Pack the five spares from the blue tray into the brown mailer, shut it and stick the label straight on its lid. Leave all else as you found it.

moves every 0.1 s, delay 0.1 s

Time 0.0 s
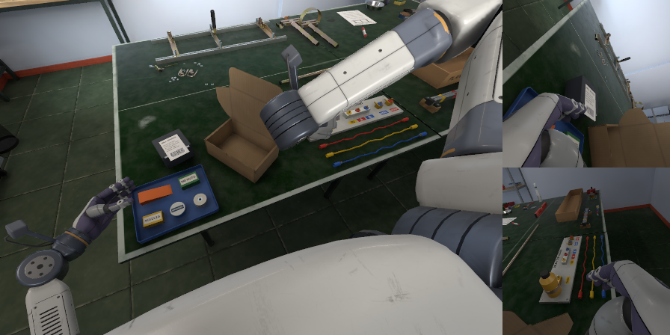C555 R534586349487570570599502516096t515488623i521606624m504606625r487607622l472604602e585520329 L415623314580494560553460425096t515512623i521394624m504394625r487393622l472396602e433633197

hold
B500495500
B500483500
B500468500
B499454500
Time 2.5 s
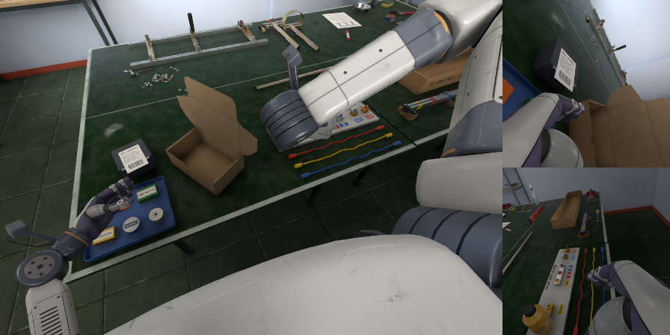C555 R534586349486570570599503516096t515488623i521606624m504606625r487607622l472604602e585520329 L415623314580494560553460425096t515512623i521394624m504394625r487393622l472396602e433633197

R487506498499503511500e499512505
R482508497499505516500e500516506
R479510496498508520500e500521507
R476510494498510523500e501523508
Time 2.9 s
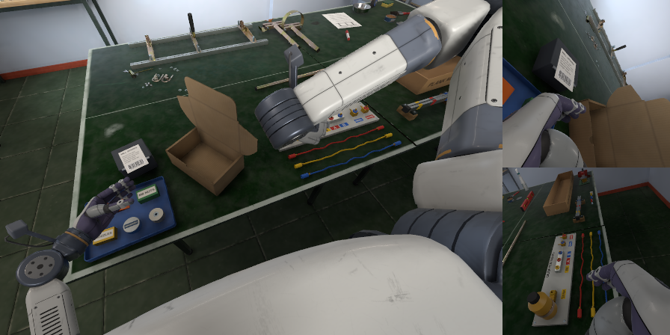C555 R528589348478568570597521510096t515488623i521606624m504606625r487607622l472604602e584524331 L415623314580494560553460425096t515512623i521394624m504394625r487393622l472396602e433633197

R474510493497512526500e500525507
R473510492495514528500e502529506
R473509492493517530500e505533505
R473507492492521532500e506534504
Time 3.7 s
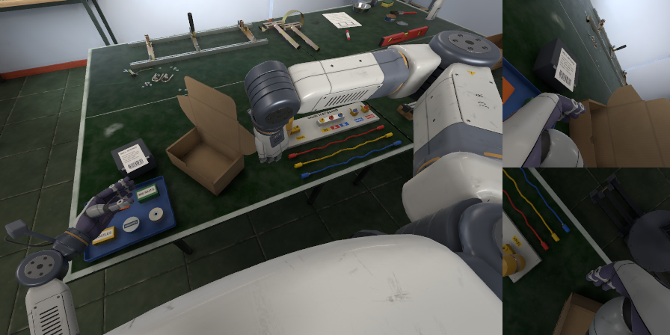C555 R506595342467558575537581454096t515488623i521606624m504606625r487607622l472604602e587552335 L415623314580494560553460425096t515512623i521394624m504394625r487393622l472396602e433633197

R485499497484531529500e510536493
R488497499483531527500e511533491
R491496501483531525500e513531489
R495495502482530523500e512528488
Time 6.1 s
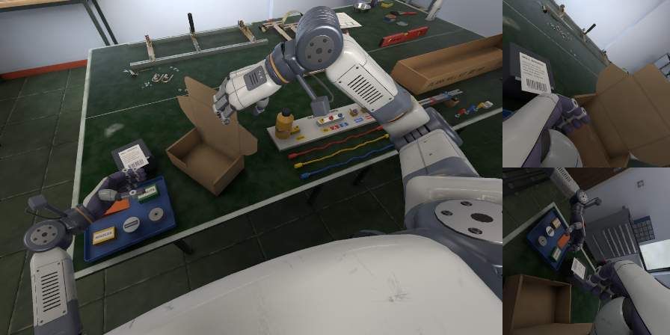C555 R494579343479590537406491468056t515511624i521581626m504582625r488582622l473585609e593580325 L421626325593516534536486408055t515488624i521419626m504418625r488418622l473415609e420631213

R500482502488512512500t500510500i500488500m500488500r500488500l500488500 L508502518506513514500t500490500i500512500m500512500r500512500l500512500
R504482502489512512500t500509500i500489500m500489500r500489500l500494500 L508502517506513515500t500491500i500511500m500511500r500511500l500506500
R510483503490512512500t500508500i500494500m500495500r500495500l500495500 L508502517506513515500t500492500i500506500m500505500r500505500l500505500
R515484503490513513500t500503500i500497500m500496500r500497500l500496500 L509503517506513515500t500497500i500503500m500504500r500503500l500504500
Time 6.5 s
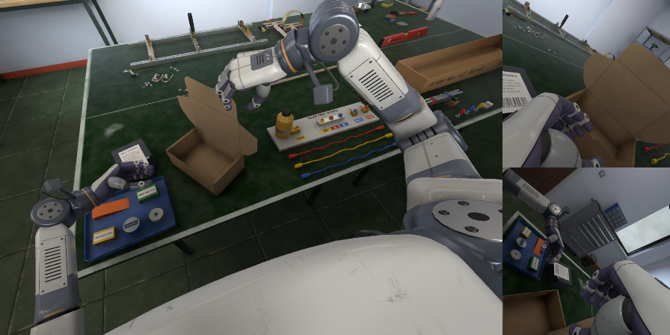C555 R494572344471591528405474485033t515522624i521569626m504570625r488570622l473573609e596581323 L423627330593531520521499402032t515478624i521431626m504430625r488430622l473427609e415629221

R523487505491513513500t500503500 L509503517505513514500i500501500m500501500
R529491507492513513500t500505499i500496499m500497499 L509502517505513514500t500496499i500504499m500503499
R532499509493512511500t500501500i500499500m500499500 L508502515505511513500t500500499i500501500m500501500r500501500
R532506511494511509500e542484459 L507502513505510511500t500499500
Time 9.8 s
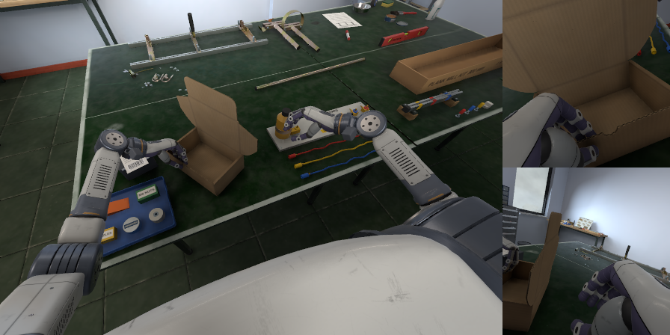C555 R533617365438578505446453570026t515526624i521567626m504567625r488568622l473570609e614606276 L438648355540591488445514418003t515463625i521446626m504445625r487447622l472445609e412611262

L520500479500482500500t501491497i500504498m500501499r500502499l500503500
L521500480500482500500t502483493i499507496m500502497r500503499
L522501481500482500500t503477490i499510495m500504497r501503499l501502499
L522500482500482499500t502479491r501503499l501502499
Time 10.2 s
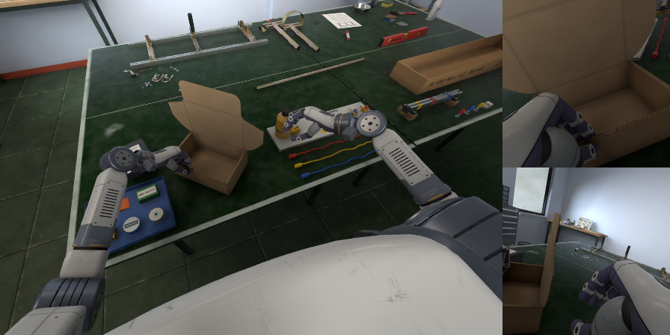C555 R533617365438578505446453570026t515526624i521567626m504567625r488568622l473570609e614606276 L445648348542591498466514407000t515461624i521447625m504447625r487448622l472448610e413621247

L523500482500481499500i499513495m501505498r501503499
L524500483500481499500r500502499
L525501484500481500500e523515475
L525500485500482500500r500502499e520511478
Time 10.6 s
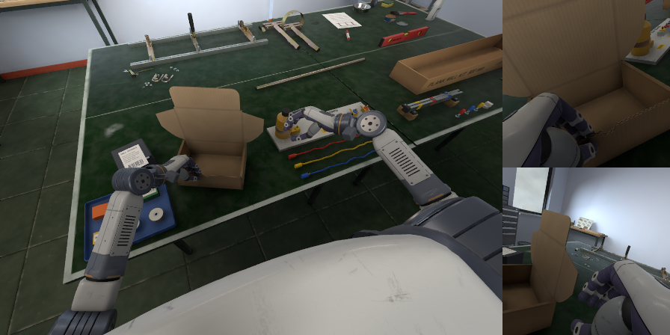C555 R533617365438578505446453570026t515526624i521567626m504567625r488568622l473570609e614606276 L455648341542590509491514401000t515460624i521447625m505448624r488449621l472449609e421629234

L525500486500482500500e520509481
L525500487500481500500e523508483
L526501488500481500500e526508486
L525500489500482500500t501485494i499509496m500503498e527507489
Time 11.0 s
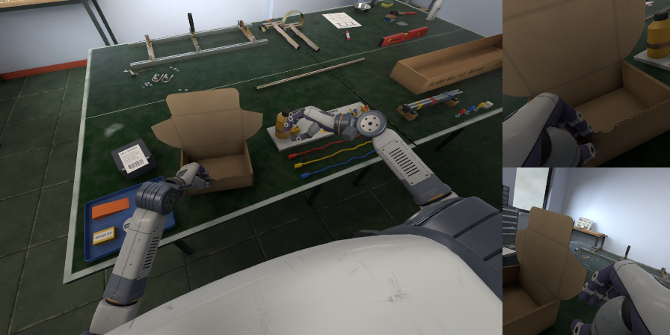C555 R533617365438578505446453570026t515526624i521567626m504567625r488568622l473570609e614606276 L465648336538590520517515402000t515460624i521447625m505448624r487449621l472449609e430633226

L520500492500486500500t500495499i500503499m500501500r500501500e522505492
L513500495500490500500t500501500i500499500m500499500r500499500l500499500e515502496
L506501497t500503500i500497500m500497500r500496500l500498500
L502498499t500500499i500499500m500499500r500499500l500499500
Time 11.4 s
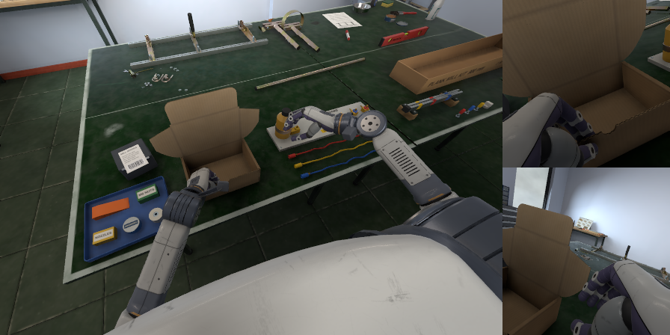C555 R533617365438578505446453570026t515526624i521567626m504567625r488568622l473570609e614605276 L473648333533590527536515408000t515462624i521446626m505447625r487449622l472449609e438635223

L500487500t500501500i500498500m500498500r500498500l500497500e488497509
L500476500t500508500i500491500m500491500r500492500l500488500e475494518
L499470500t500518500i500481500m500484500r500479500l499481501e472492523
L499472500r500481500l500480500e477492522
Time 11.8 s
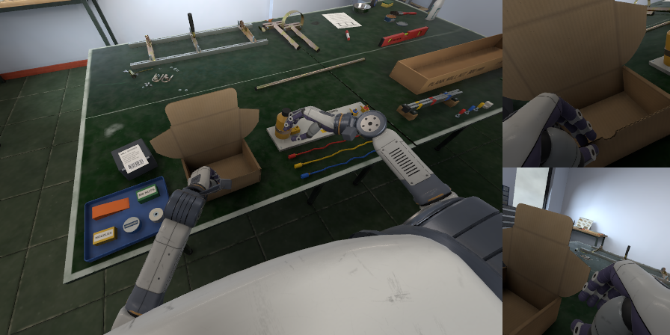C555 R533617365438578505446453570026t515526624i521567626m504567625r488568622l473570609e614606276 L473643333533590528537515408006t515464624i521443626m505444625r487445621l472445609e434634226

L500482500t500511500m499488501l500487500e487494514
Lr500495500l501492499e495497506
L501499499
Ll500498500
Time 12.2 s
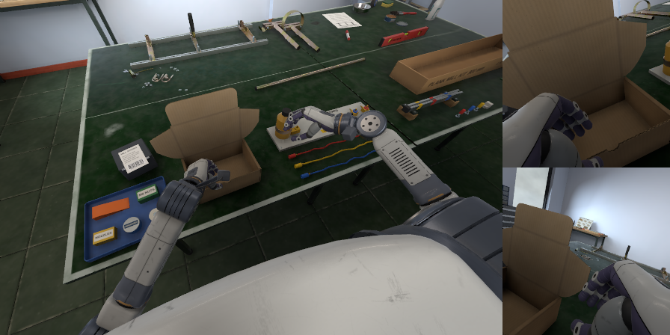C555 R533617365438578505446453570026t515526624i521567626m504567625r488568622l473570609e614606276 L473636332533590528537515408038t515480624i521426626m504427625r487426621l472425609e428632231

hold
Lt500501500i500499500m500499500
Lt500508502i501491502m500494501r500505498l500502500
Lt500519501i502483501m501484501r501519487l503516496
Lt500526500i503474499m502475501r502535464l506534481
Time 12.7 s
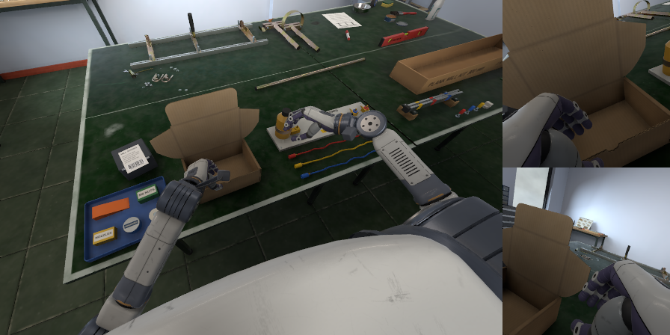C555 R533617365438578505446453570026t515526624i521567626m504567625r488568622l473570609e614606276 L473635332533590528537515408043t515482625i521423626m504425626r487426621l472423609e428632231

Lt500524497i502477497m502474499r503529455l506535463
Lr502515463l505520457
Lr501502481l502506472
Ll500500486
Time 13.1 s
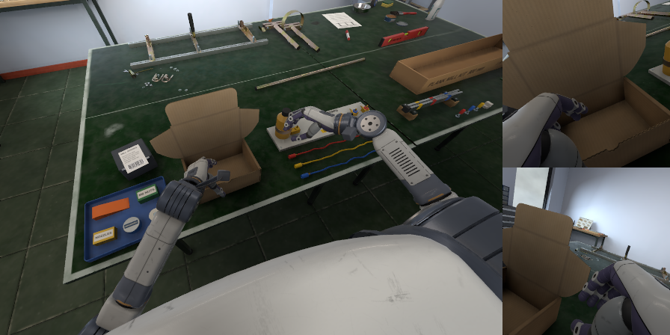C555 R533617365438578505446453570026t515526624i521567626m504567625r488568622l473570609e614606276 L473635332533590528537515408096t515510624i524395625m506396626r490461576l479461575e428632231

Lr500499495l500500495
Ll500499497
L493500500499499500500t500484502i500511501m500510500r500499497e491497502
L481500500499499499500t500482502i500512501m500512500e480495500
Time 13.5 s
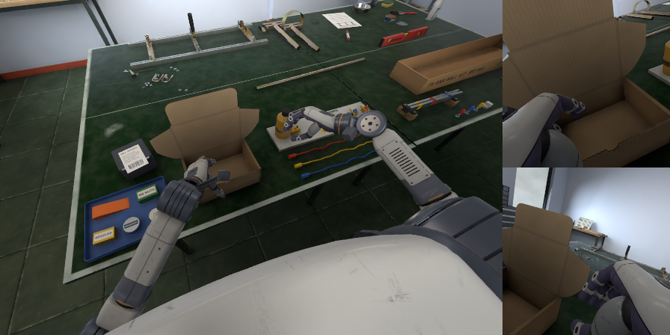C555 R533617365438578505446453570026t515526624i521567626m504567625r488568622l473570609e614606276 L473635332533590528537515408096t515512623i524394624m506394625r490460567l479461560e428632231

L466500500498498498500t500484501i500513500m500512500e472493495
L453500499497498497500t500489500i500511500m501512500
L447501498497498497500t500495500i500510500m501511500
L445504498497498497500t500496500i500505500m500505500
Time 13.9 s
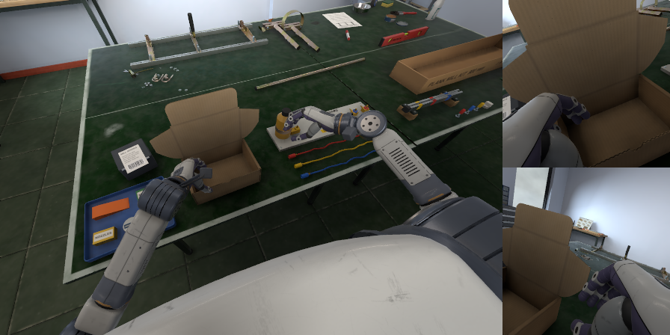C555 R533617365438578505446453570026t515526624i521567626m504567625r488568622l473570609e614606276 L461635332534590526539511409069t515493625i524410625m506408625r490460567l479461560e419629229

L445507498498497497500t500499500i500499500
L445511499498497497500t500494500i500501500m500501500r500500499l500500499
L447515499498497497500t500499500i500502500m500503500l500501500
L447518500497497497500t500494500i500505500m500504500l500500499
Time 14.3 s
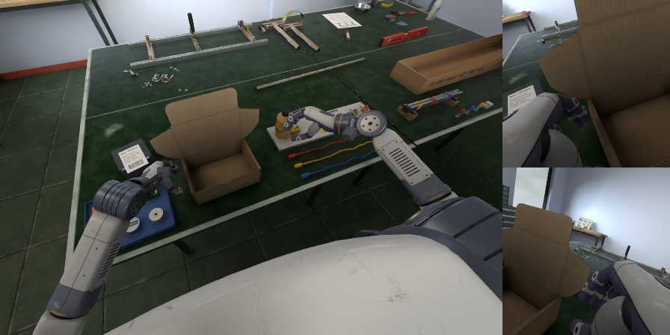C555 R533617365438578505446453570026t515526624i521567626m504567625r488568622l473570609e614606276 L437639331538589524543506410059t515488625i523415625m506414625r490460566l479460559e404623221

L448519500498497497500t500502500i500501500m500502500l500500501
L448519500498497498500e479486489
L453518499498497498500e482487491
L461515500499497498500e486490494
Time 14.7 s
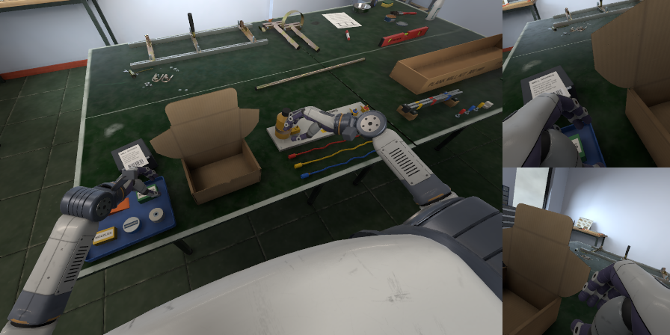C555 R533617365438578505446453570026t515526624i521567626m504567625r488568622l473570609e614606276 L418645331540589523546502411056t515488625i524417625m506417625r490460566l479461560e398620217

L474511500e492494496
L487505500e497498498
hold
hold
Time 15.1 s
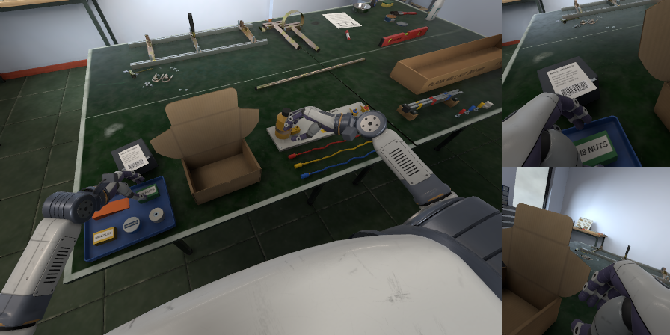C555 R533617365438578505446453570026t515526624i521567626m504567625r488568622l473570609e614606276 L407650331541588523549500413057t515489625i523417625m506417625r490460566l479461560e394616215

hold
L501510500
L502520501499500500500
L502525500
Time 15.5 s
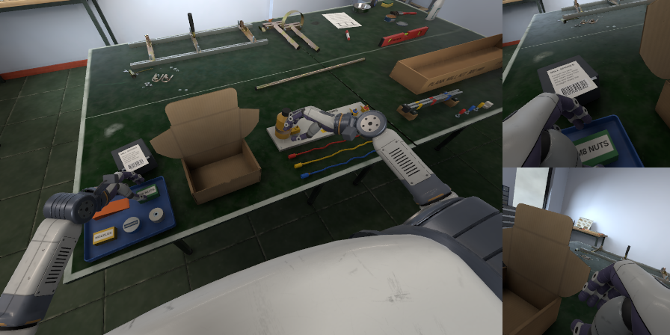C555 R533617365438578505446453570026t515526624i521567626m504567625r488568622l473570609e614606276 L407652331541588523549500413057t515489625i523417625m506417625r490460566l479461560e394617215

L501523500t500495500i500506500m500506500
L500516500t500489500i500512500m500512500
L500508500t500489500i500512500m500512500
Lt500490500i500498500m500497500
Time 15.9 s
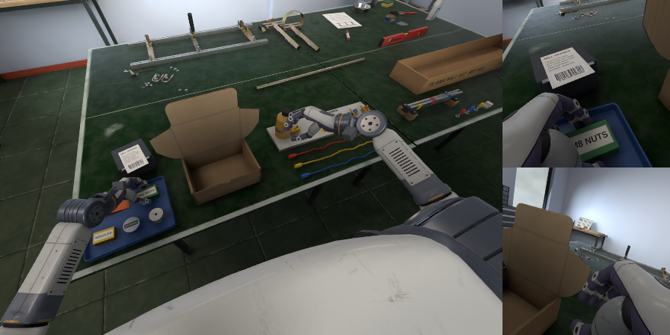C555 R533617365438578505446453570026t515526624i521567626m504567625r488568622l473570609e614606276 L407660331541588522549499413044t515483625i524424626m506424626r490460566l479461560e397619215

Lt500498499i500499500m500499499l500500499
Lt500494498i500502499m500503498r500500498l500500497
Lt500492498i499507499m500508498r500500497l501500497
Lt500491498m500506499
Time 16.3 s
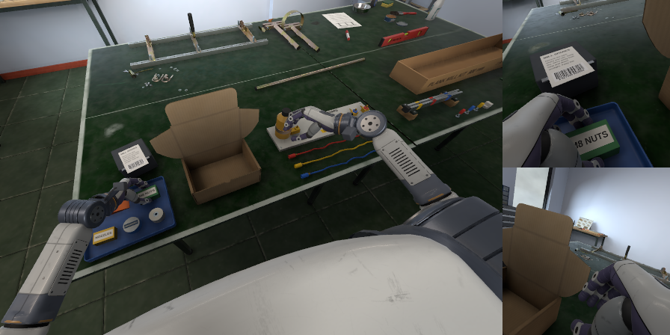C555 R533617365438578505446453570026t515526624i521567626m504567625r488568622l473570609e614606276 L407660331541588522549499413042t515480624i524424625m507424625r490460565l478461558e397619215

R494498501497500499500 L501493501t500488498i499508499m500507499r500500497l501499497
R483496503493500497500 L503479501i500507499r500500497
R472494506489499495500 L510468503t501488498
R465493507486499494500 L521464504r500500497l500500498
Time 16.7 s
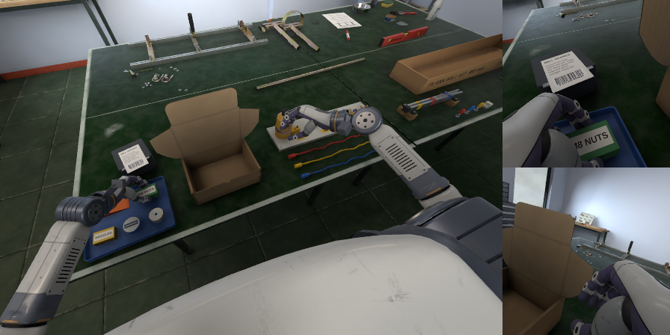C555 R528616365440580500445459573026t515526624i521567626m504567625r488568622l473570609e615604279 L408655331541588522549499413040t514480624i524425625m507425625r490460561l479460555e396619216

R466492507485500494500 L533464506500501499500
R470493506487500495500 L540462508501502499500
R480495504491500496500 L545463509t502488498r500499498l500499498
R490498502 L548466511500501499500
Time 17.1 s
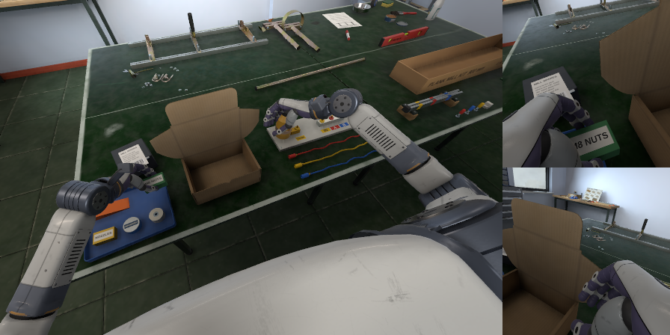C555 R516613367446583484442478578026t515526624i521567626m504567625r488568622l473570609e611599296 L422641334542588522548500412040t514480624i524425625m507425625r491460559l479460553e398619220

L552474514500502499500
L554483517r499499499l500499499
L557493519500502500500
L556499521e531505533
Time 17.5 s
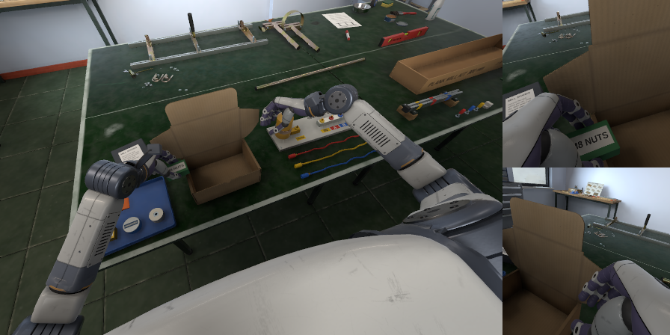C555 R514613367447583482442480579026t515526624i521567626m504567625r488568622l473570609e608599299 L445632341543588521546499411040t515480624i524425625m507425625r490459557l478458551e410623236

L556503522500502501500r500499499e530502532
L554505523500502501500e520494534
L554507525500502500500e512487537
L553509526500502500500e518488537
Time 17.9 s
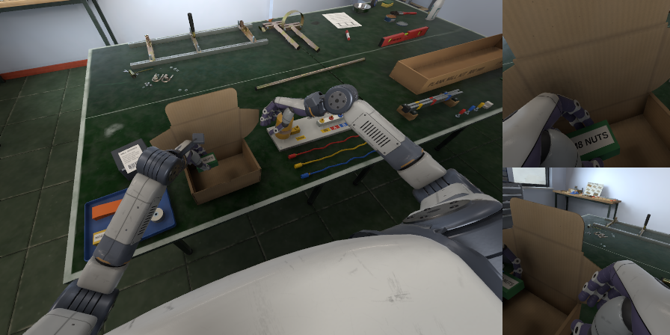C555 R514613367447583482442480579026t515526624i521567626m504567625r488568622l473570609e608599299 L465633349543588520544499410040t515480624i524425625m507425625r490458556l478458551e418623247

L548509525e527492531
L539506521500501500500
L526503514
L512502506500501500500
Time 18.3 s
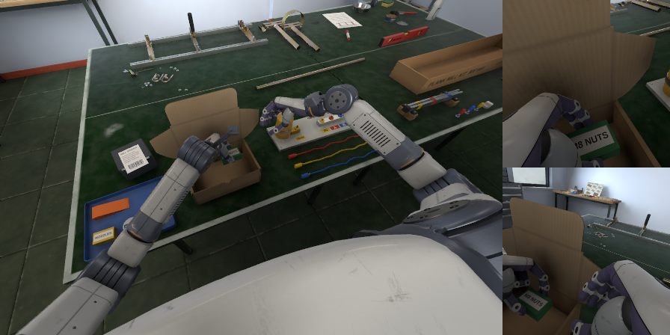C555 R514613367447583482442480579026t515526624i521567626m504567625r488568622l473570609e608599298 L483637359543588519542499409040t515480624i524425625m507425625r490458556l478458551e427619259

hold
L499499500
hold
hold
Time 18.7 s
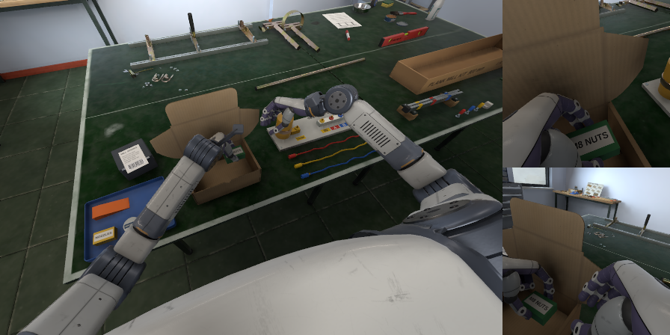C555 R514613367447583482442480579026t515526624i521567626m504567625r488568622l473570609e609599299 L485637360543588519541499409040t515480624i524425625m507425625r490458556l478458551e429619261

hold
L499515499
L499531499
L499544499
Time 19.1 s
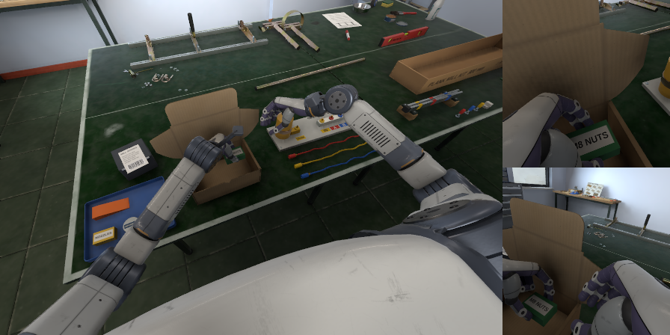C555 R514613367447583482442480579026t515526624i521567626m504567625r488568622l473570609e608599299 L484641360543588519541499409040t515480624i524425625m507425625r490458556l478458551e429619261

L499544500
L499540499e503506491
L500529499t502491499i499505500m499505499r500499500e502504495
L500517499t501497500i500502500m500502500r500499500e501502497
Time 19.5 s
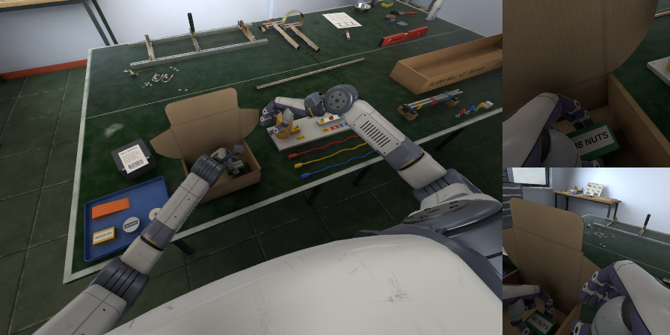C555 R514613367447583482442480579026t515526624i521567626m504567625r488568622l473570609e608599299 L484657359543588518541499409040t515481624i524425625m507425625r490458556l478458551e431623256

L500508500t500501500i500499500m500499500r500501500
R500499500 Lt500503500i500497500m501496500r500501500
L499501500500499501500t500503500i500496500m500496500
Lm500497500
